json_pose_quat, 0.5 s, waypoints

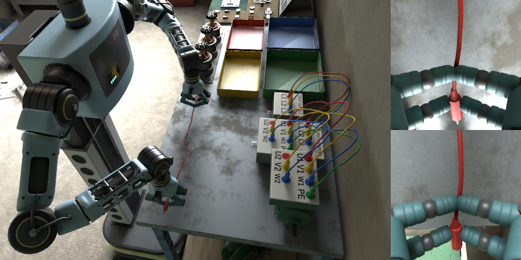R 287 -233 47, 2 2 -100, 100 -2 2, 0, tips 19 -5 109, 19 8 109, -19 11 108, -19 -11 108. L 279 219 34, 2 -2 -100, -100 -3 -2, 0, tips 19 5 108, 19 -8 108, -19 -12 108, -19 11 108. Base. Camera 539 -645 894, -20 63 -75, 97 20 -9
{"right": {"position": [0.287, -0.233, 0.047], "rotation": [0.002, -0.715, -0.699, -0.014], "gripper": 0.000, "thumb": [0.019, -0.005, 0.109], "index": [0.019, 0.008, 0.109], "middle": [-0.019, 0.011, 0.108], "ring": [-0.019, -0.011, 0.108]}, "left": {"position": [0.279, 0.219, 0.034], "rotation": [0.002, 0.718, -0.695, 0.016], "gripper": 0.000, "thumb": [0.019, 0.005, 0.108], "index": [0.019, -0.008, 0.108], "middle": [-0.019, -0.012, 0.108], "ring": [-0.019, 0.011, 0.108]}, "base": [0.000, 0.000, 0.000]}

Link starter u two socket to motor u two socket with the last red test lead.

{"right": {"position": [0.354, -0.217, 0.159], "rotation": [0.008, -0.766, -0.627, -0.139], "thumb": [0.019, 0.005, 0.101], "index": [0.019, -0.007, 0.096], "middle": [-0.019, -0.002, 0.097], "ring": [-0.019, 0.002, 0.097]}, "left": {"position": [0.332, 0.198, 0.093], "rotation": [0.027, 0.765, -0.622, 0.163], "thumb": [0.019, -0.004, 0.101], "index": [0.019, 0.006, 0.097], "middle": [-0.019, 0.001, 0.097], "ring": [-0.019, -0.002, 0.097]}}
